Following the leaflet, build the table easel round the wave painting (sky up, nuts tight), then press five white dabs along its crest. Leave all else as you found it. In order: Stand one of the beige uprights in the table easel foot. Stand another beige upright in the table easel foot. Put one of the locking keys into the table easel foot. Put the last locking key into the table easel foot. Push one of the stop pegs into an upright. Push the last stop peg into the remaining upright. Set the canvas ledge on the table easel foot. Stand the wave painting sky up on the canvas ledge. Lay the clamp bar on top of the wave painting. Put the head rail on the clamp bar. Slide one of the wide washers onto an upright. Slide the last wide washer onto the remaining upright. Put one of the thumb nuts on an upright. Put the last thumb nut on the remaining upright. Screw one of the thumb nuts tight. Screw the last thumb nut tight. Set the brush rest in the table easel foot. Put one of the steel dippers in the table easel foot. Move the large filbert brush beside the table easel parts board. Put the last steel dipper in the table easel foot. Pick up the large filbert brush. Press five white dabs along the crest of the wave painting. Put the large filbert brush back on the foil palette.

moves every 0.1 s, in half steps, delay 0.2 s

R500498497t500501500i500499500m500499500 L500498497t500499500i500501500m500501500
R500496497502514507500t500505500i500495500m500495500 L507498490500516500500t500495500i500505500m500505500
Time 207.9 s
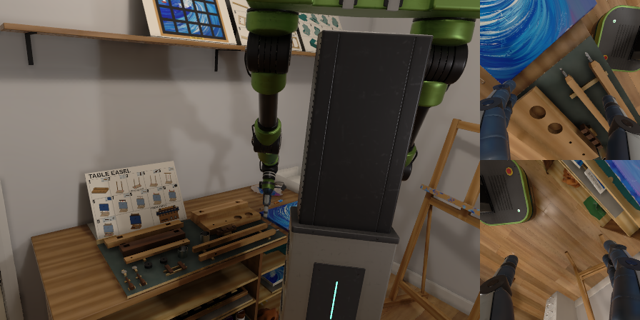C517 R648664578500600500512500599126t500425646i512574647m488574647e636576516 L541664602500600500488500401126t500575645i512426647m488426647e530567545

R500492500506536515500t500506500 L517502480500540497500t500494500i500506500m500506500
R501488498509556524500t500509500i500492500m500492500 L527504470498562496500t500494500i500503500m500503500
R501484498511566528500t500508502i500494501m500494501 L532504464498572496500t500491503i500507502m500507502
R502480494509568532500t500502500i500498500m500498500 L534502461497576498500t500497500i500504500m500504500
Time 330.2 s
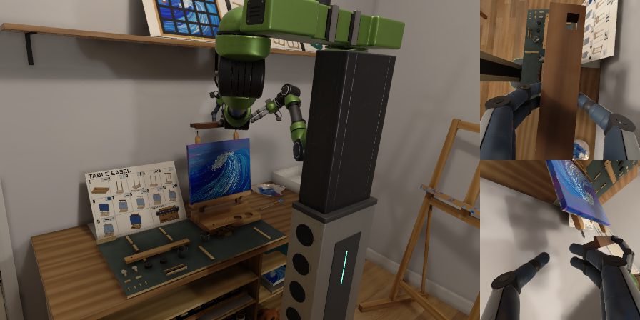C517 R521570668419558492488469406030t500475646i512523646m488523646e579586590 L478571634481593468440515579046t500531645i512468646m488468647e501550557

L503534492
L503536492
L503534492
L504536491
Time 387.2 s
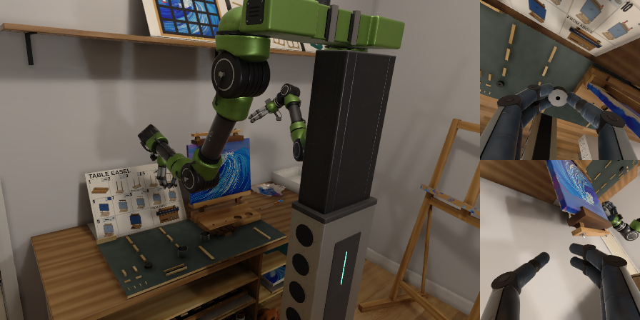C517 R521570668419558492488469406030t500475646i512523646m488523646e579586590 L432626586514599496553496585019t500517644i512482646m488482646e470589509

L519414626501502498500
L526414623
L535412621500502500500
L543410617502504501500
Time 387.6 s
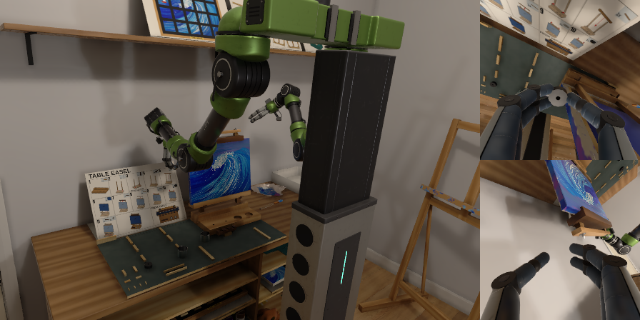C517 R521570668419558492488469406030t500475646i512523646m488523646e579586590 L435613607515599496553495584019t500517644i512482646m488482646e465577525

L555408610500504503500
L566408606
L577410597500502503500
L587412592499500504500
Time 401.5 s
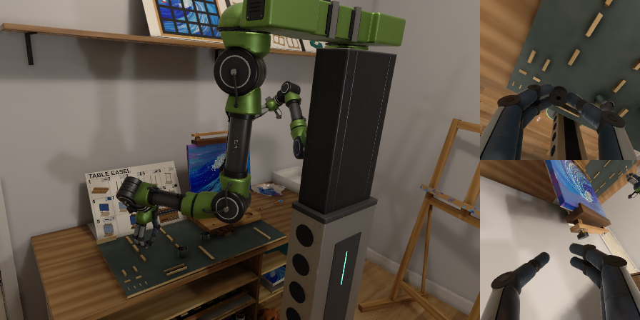C517 R521565668419558492488469406030t500475646i512523646m488523646e579581590 L425659513500600500547500588019t500518644i512482646m488482646e500597473

R500458497e500454497 L501458498e497454500
R501478498
hold
hold
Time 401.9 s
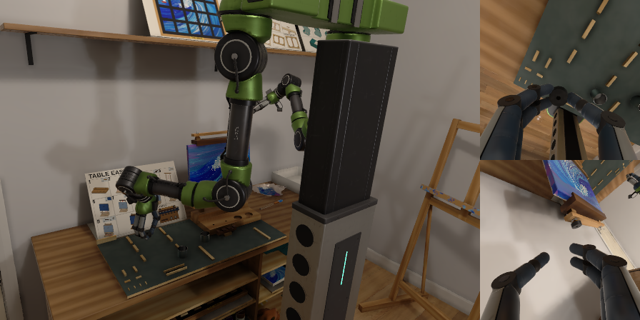C517 R521557668419558492488469406030t500475646i512523646m488523646e579573590 L425651512500600500547500588019t500518644i512482646m488482646e500589473

hold
hold
hold
B498498500
B492490500
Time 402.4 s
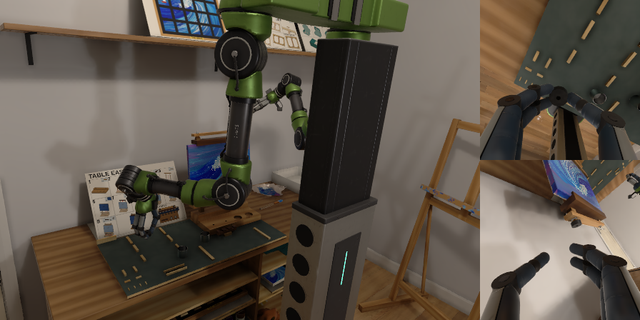C517 R521557668419558492488469406030t500475646i512523646m488523646e579573590 L425651513500600500547500588019t500518644i512482646m488482646e500589473

B482477500
B473465500
B468458500
B467458500
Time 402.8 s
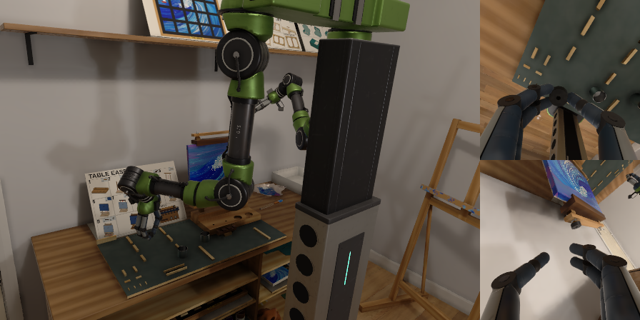C517 R526557667420559492487470406030t500475646i512523646m488523646e589573590 L431652512501600500547500588019t500518644i512482646m488482646e511589473

B471463500
B479474500
B491488500
hold
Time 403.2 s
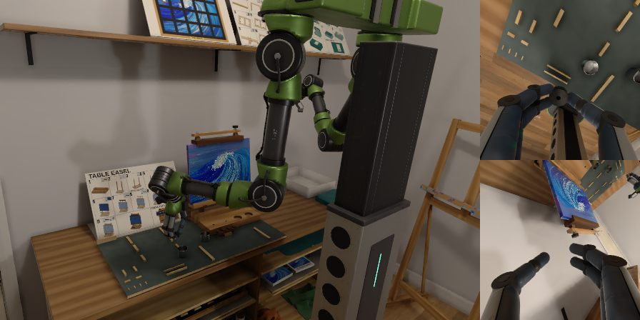C517 R553557667419557492488469406030t500475646i512523646m488523646e608573590 L456650512499600500547501588019t500518644i512482646m488482646e529589473

R480500497
hold
hold
hold
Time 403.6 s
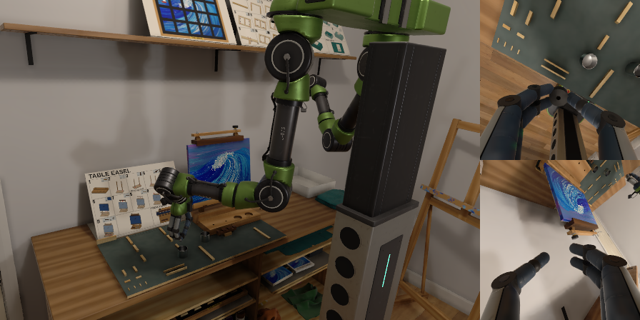C517 R549557667420559491488469406030t500475646i512523646m488523646e608573590 L454652512501600500547500589019t500518644i512482646m488482646e529589473

hold
L504498498
hold
hold
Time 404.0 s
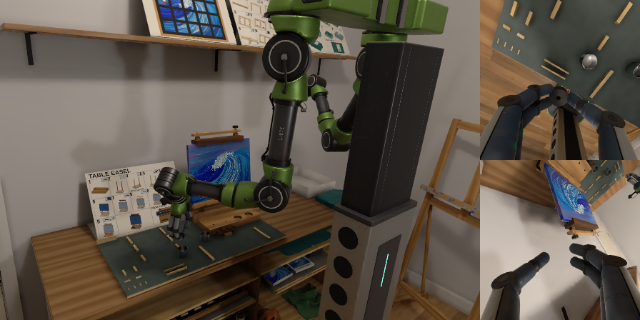C517 R553557667419558492488469406030t500475646i512523646m488523646e609573589 L456651512500600500547500588019t500518644i512482646m488482646e530589473

hold
Lt500484494i500517493
hold
R504498498499502502500i500501501m500501501 L503494502
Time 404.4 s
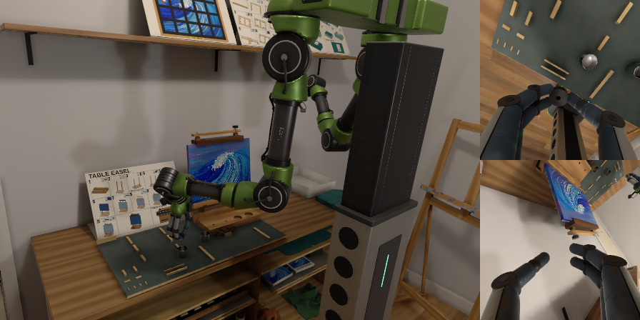C517 R551557667419558492488469406030t500475646i512523646m488523646e609573590 L455651512500600500547500588019t500518644i512482646m488482646e530589473

R485504504485518504500 L496470532498494499500
R462510511471536506500i500501500m500501500 L489440569497490498500
R442514517458550509500 L482414599497484498500
R437516518453556510500t500499500 L482404611497482498500
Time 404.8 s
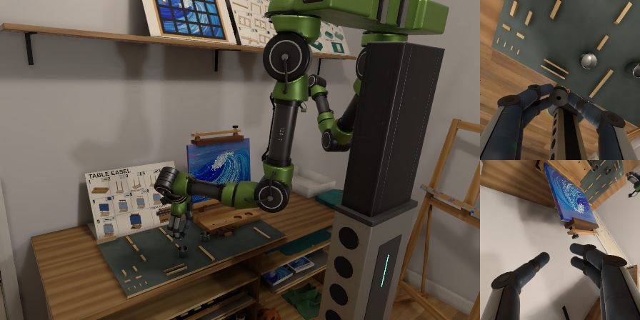C517 R549558668418556494481463409031t500475646i512524647m488524647e608573589 L455647516501600499544501590019t500518644i512482646m488483646e528589473

R437518518453560510500m500501500 L485400614497482498500
R440518518453562510500 L488398613497482498500
R438516516454562511500 L489398612497482498500
R438516516454562511500i500501500 L489398612497480498500
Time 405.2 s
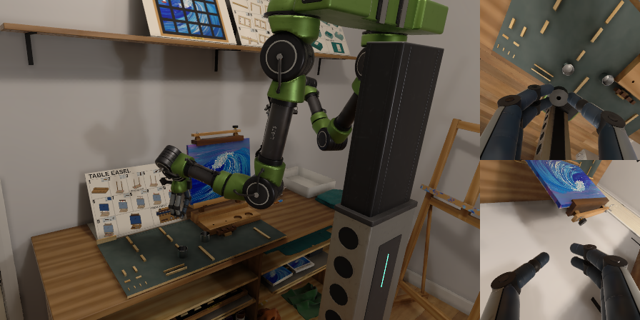C517 R540560671415552506460442429032t500475646i512524646m488524646e602572590 L452633533502600496536503593019t500518644i512482646m488483646e520588479

R436516515456562509500 L491398613497480498500
R436516515454562508500 L491398613498480499500
R438516514454562508500 L494398612498480499500
R438514514456562509500t500499500i500501500m500501500 L495396611498478499500
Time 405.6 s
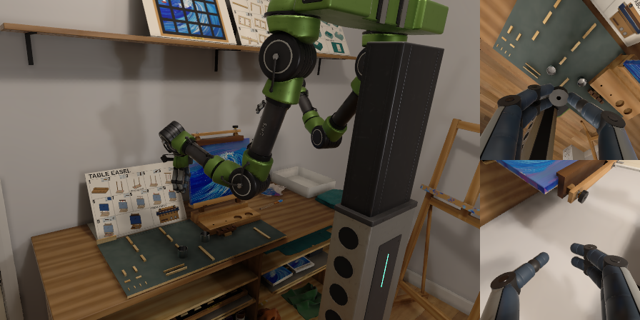C517 R528564675417551525444423470033t500474646i512524646m488524646e595569591 L450614554504600494524505597019t500518644i512482646m488483646e509584490

R439516512457564508500 L496396609497478500500
R438514509458564506500 L498396610497478500500
R438514509458564506500 L498396610497478500500
R440514508458564506500m500501500 L501394610498478499500
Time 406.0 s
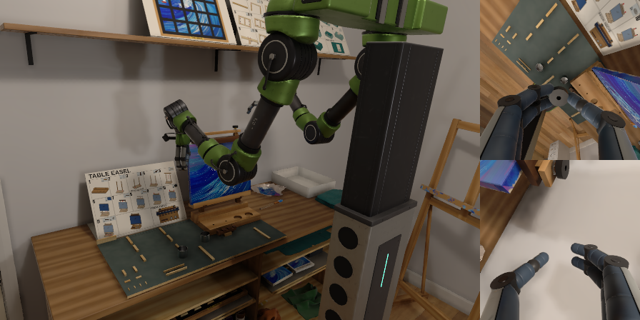C517 R518566678425554538444418506034t500474646i512525646m488525646e587564593 L449600571505600493513507599019t500518644i512482646m488483646e500577504

R441512506458566506500 L502396611500478500500
R443510503458566503500 L504398612499478502500
R447506498458566503500 L510406617499476502500
R450504493457564501500t500499500i500501500 L518414620497476500500
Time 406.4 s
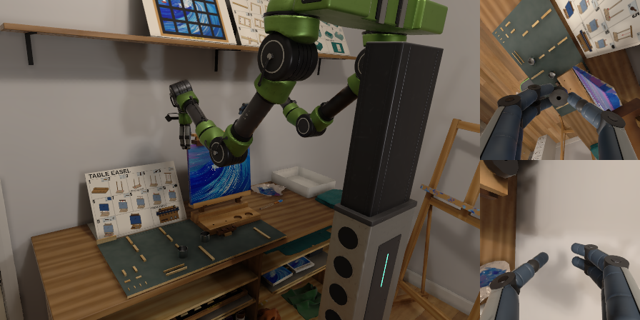C517 R507570680442564550459424550035t500474646i512525646m488526647e578557597 L449581592506599492499508600019t500518644i512482646m488483646e493566520

R458502486457564501500 L527424625497474500500
R461498481457564498500 L534436622494472501500
R469494475456564495500 L529470591496476502500
R472490467455562494500 L522508551496484502500
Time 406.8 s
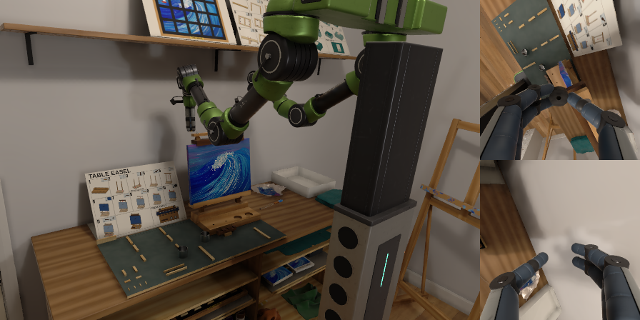C517 R500571679459575551480437575036t500473646i512526647m488526647e570546600 L452569610508599490487511599019t500518644i512482646m488483646e492551536

R481488459454560491500 L511526516499492502500
R485484449453560490500
R493482442451558489500
R500482440451558486500
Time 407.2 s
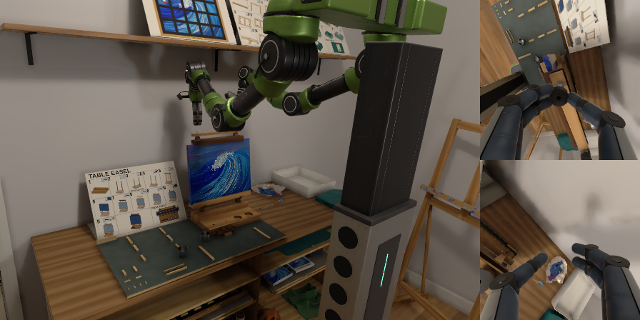C517 R495570673481590539512463592036t500473646i512526647m488526647e563534604 L455569620508599488477513596019t500518644i512482646m488483646e493548540

R508484436449556485500
R512484434449556482500
R517484430447554481500
R520484430447552481500
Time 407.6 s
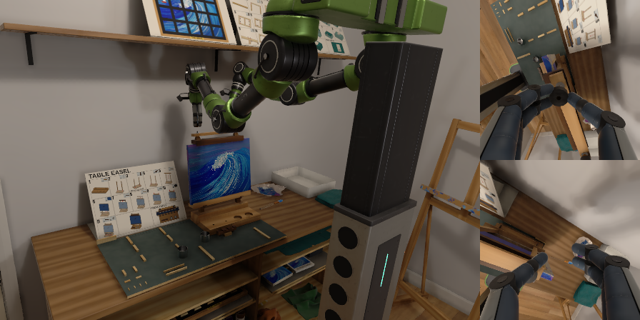C517 R496568663499599515540487591036t500473646i512526647m488526647e561525606 L455569619508599489477513597019t500518644i512482646m488483646e494548540

R516488448461538486500
L502498497
R508496486
hold
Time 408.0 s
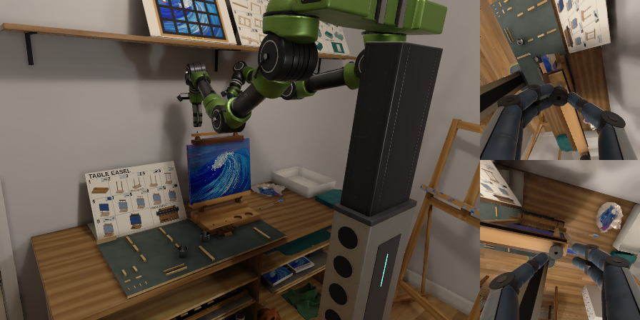C517 R498566653508599490561503580036t500473646i512526647m488526647e561522607 L455569619508599489477513597019t500518644i512482646m488483646e494548540

hold
R504498495
hold
hold
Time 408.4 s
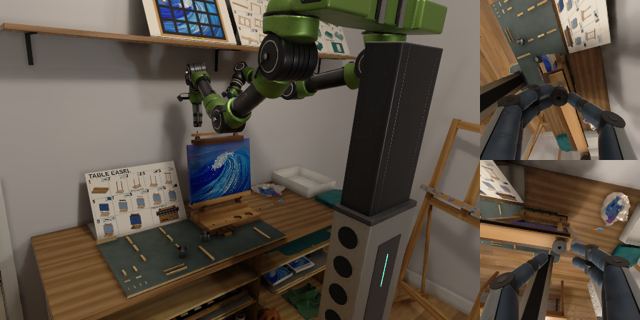C517 R498566653508599489561504579036t500473646i512526647m488526647e561522607 L455570620508599489477513597019t500518644i512482646m488483646e494548540

R506498495
L502498497
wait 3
L502500497
L502506497
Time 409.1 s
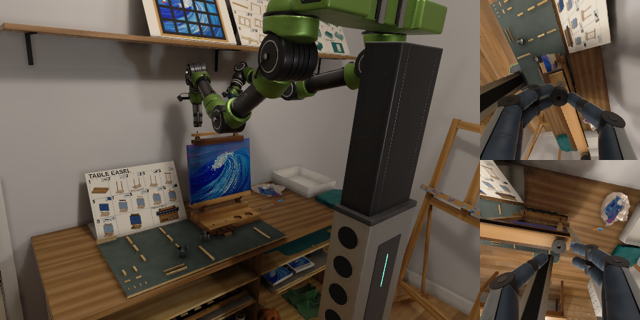C517 R499566653508599489561504579036t500473646i512526647m488526647e561523607 L455570619508599489477513597019t500518644i512482646m488483646e494548540

L502510497
L502512497
L501512496
L502512494
L502512494
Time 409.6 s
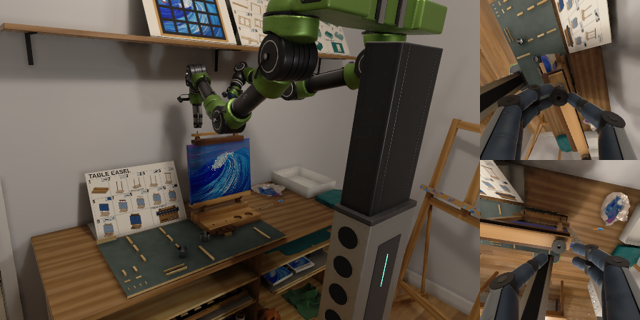C517 R499566653508599489561504579036t500473646i512526647m488526647e561523607 L455571619508599489477513597019t500518644i512482646m488483646e494549539

L504510495
L502510497
L502510497
L502512497
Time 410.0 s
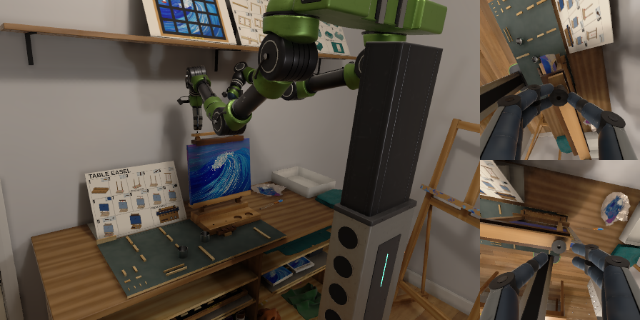C517 R499566653508599489561504579036t500473646i512526647m488526647e561523607 L455573619508599489477513597019t500518644i512482646m488483646e494550538

L504512495
hold
L502504497
hold
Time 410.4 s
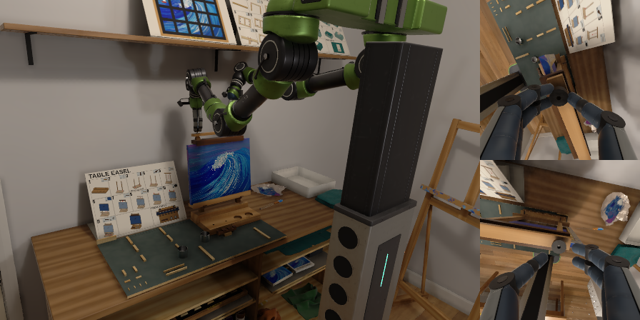C517 R499566653508599489561504579036t500473646i512526647m488526647e561523607 L456576619508599489477513597019t500519644i512483646m488483646e495551538

hold
R505512494t500501500i500499500m500499500
R504524491i500499500m500499500 Lt500482493i500517493m500515494
R504536488500498500500t500506498i500497499m500497499
R504538488t500502500i500498500m500498500
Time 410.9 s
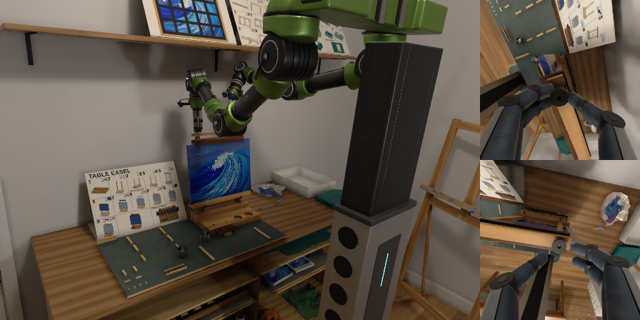C517 R499567653508599489561504579036t500473646i512526647m488526647e561524607 L456576619508599489477513597019t500519644i512483646m488483645e495551538

R504538488500498500500t500505498i500496499m500496499
R506536489500498500500t500499501i500500501m500500501
R504524491
Rt500498501
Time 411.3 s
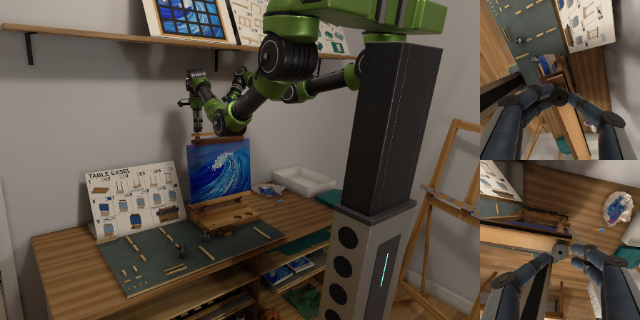C517 R499574651509599489560504580028t500477645i512523646m488522646e562527606 L456576619508599489477513597019t500519645i512483645m488483645e495551538

hold
hold
Rt500505500i500495500m500495500 L504500495
R504498495500506500500i500494500m500494500 L505500496501506498500
R502498497502532497500t500505500i500494500m500494500 L505500496502532497500
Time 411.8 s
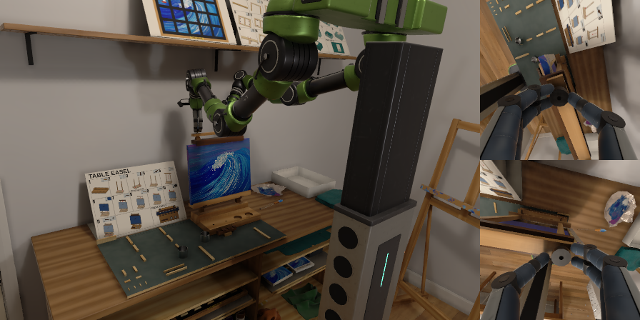C517 R499576651509599489560504580030t500476646i512524647m488523647e562528606 L456576619508599489477513597019t500519645i512483645m488483645e495551538

R502500497506564492500t500504499i500496499m500496499 L505500496506564492500
R502500497510600487500t500510496i500492497m500493497 L504500495508600489500
R502500497511626486500t500514494i500490496m500490496 L504500495511624486500
R502498497514640485500t500513495 L502500497512638484500
